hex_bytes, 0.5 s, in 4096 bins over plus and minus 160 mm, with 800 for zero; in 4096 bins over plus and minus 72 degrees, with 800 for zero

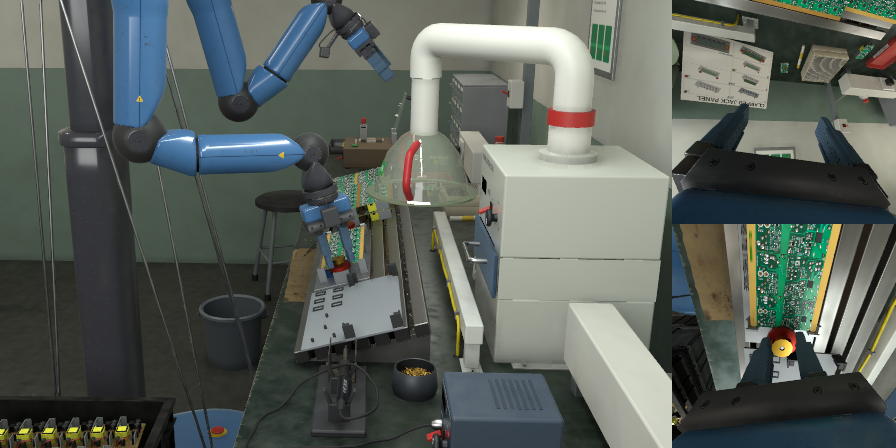R 8 511 1514, 26 96 -1, 94 -25 23, 33. L 122 180 1979, 65 75 14, -2 -16 99, 94. Base. Camera 608, 0 28 96, 100 0 0

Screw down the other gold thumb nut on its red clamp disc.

8038007FD8027FB1A3A61800800800800800800000800800800
